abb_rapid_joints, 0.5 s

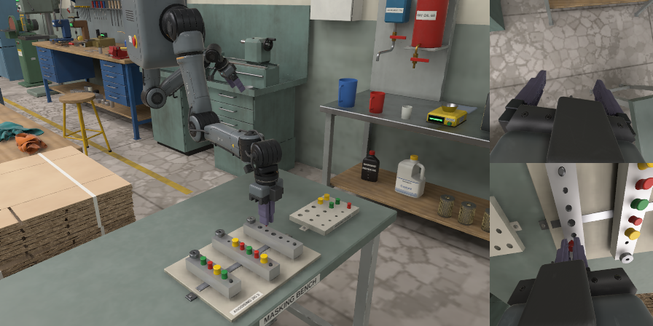R joints 1 11 81 86 6 -98 -17, 98 -702 903, 1 0 -100, -94 -33 -1, 11. L joints -9 -5 4 135 -45 -92 38, 430 202 1084, 56 0 -83, 0 -100 0, 94. Torso joints 577. Base. Camera -405 -1616 1526, 40 83 -39, 90 -44 -2
T_ROB_R: MoveAbsJ [1.2,11.4,81.4,86.4,6.3,-97.8,-16.9], vmax, fine, tool0;
T_ROB_R: g_MoveTo 10.9;
T_ROB_L: MoveAbsJ [-9.3,-5.4,4.2,135.2,-45.0,-91.7,38.3], vmax, fine, tool0;
T_ROB_L: g_MoveTo 94.0;
Set_torso [577.2];
Set_base [0.0,0.0,0.0];

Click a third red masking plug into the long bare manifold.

T_ROB_R: MoveAbsJ [-1.7,12.5,97.1,84.8,2.0,-97.5,-28.0], vmax, fine, tool0;
T_ROB_R: g_MoveTo 0.1;
T_ROB_L: MoveAbsJ [-9.2,-5.4,4.1,135.2,-45.0,-91.8,38.4], vmax, fine, tool0;
Set_base [-0.1,0.0,0.0];
